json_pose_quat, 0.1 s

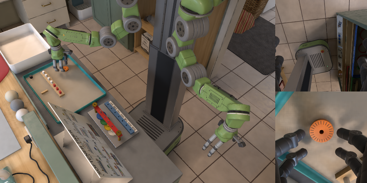R 399 -458 32, 0 1 -100, 77 64 0, 49, tips 18 -32 146, 18 33 146, -18 32 146, -18 -33 147. L 246 554 125, 0 0 -100, 96 -29 0, 126, tips 18 74 147, 18 -74 147, -18 -74 147, -18 74 147. Base. Camera 905 618 1135, -48 -42 -77, -68 73 2
{"right": {"position": [0.399, -0.458, 0.032], "rotation": [0.003, -0.423, -0.906, -0.003], "gripper": 0.049, "thumb": [0.018, -0.032, 0.146], "index": [0.018, 0.033, 0.146], "middle": [-0.018, 0.032, 0.146], "ring": [-0.018, -0.033, 0.147]}, "left": {"position": [0.246, 0.554, 0.125], "rotation": [0.001, -0.803, -0.596, 0.002], "gripper": 0.126, "thumb": [0.018, 0.074, 0.147], "index": [0.018, -0.074, 0.147], "middle": [-0.018, -0.074, 0.147], "ring": [-0.018, 0.074, 0.147]}, "base": [0.000, 0.000, 0.000]}

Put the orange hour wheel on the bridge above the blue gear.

{"right": {"position": [0.399, -0.457, 0.031], "rotation": [0.000, -0.423, -0.906, -0.002], "middle": [-0.018, 0.032, 0.147], "ring": [-0.018, -0.033, 0.146]}, "left": {"position": [0.246, 0.555, 0.125]}}
